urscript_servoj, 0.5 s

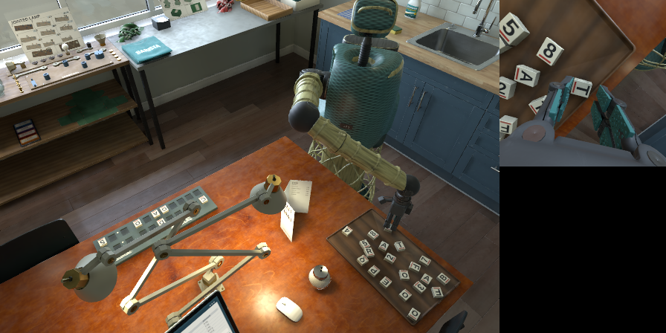R joints 110 -7 65 99 -73 -61 15, 536 303 58, 0 0 -100, -99 13 0, 43. Torso joints 571. Base. Camera 1584 134 1301, -64 -30 -71, -40 92 -3
servoj([1.9123, -0.1300, 1.1278, 1.7293, -1.2695, -1.0602, 0.2626])
rq_move(156)
set_torso([0.571])
set_base([0.000, 0.000, 0.0000])

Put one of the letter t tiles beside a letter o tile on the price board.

servoj([1.9043, -0.1317, 1.1234, 1.7273, -1.2778, -1.0568, 0.2557])
set_torso([0.572])
set_base([0.000, 0.000, 0.0002])
